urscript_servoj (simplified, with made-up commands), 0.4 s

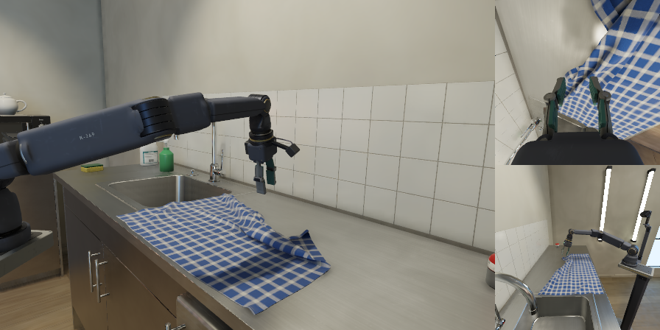R joints -5 72 83 54 -67 76 88, 614 362 1042, 10 30 -95, -47 -82 -31, 42. Camera 641 -544 1247, -9 98 -17, 100 9 2
servoj([-0.0856, 1.2622, 1.4455, 0.9450, -1.1761, 1.3340, 1.5308])
rq_move(144)

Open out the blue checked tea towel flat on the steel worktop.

servoj([0.0994, 1.3478, 1.4964, 0.9485, -1.0727, 1.2416, 1.8248])
